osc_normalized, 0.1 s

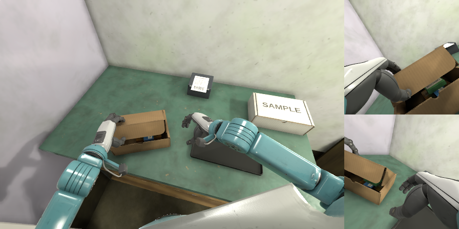R 391 -152 113, 13 41 -90, 99 -11 9, 55, tips 15 12 125, 21 81 125, 4 82 125. L 448 78 128, 47 -31 -83, -85 8 -51, 52, tips 16 -22 123, 21 -88 125, 4 -90 125. Base. Head -15 52. Camera 112 -19 614, 60 -16 -79, -26 -97 0

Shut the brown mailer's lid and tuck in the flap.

[0.000, 0.000, 0.000, 0.000, 0.000, 0.000, -0.15, 0.000, 0.000, 0.000, 0.000, 0.000, 0.000, 0.000, 0.000, 0.000, -0.014, 0.000, -0.026, 0.002, -0.024, 0.010, 0.26, 0.000, 0.000, 0.000, 0.000, 0.000, 0.000, 0.000, 0.000, 0.000, 0.000, 0.000, 0.000, 0.000, 0.000]
